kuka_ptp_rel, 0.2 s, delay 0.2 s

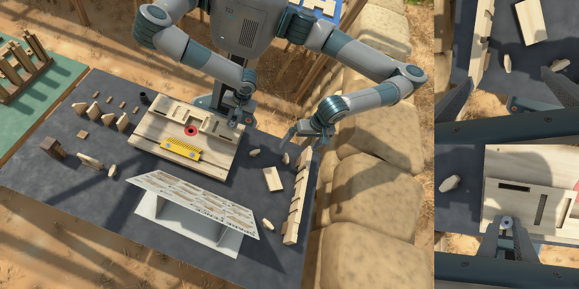R joints 105 -1 -107 105 -79 70 -78, 453 121 907, -1 0 -100, 0 -100 0, 23. L joints 105 73 -103 123 -86 89 72, 470 408 941, -1 0 -100, 38 -93 0, 128. Torso joints 660. Base. Camera 1047 154 1748, -48 -6 -87, -34 93 13

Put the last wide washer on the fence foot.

R: PTP_REL {A1 -0.59, A2 -0.18, A3 -0.42, A4 -0.27, A5 -0.60, A6 -0.26, A7 0.05}
R: GRIP(0.0)
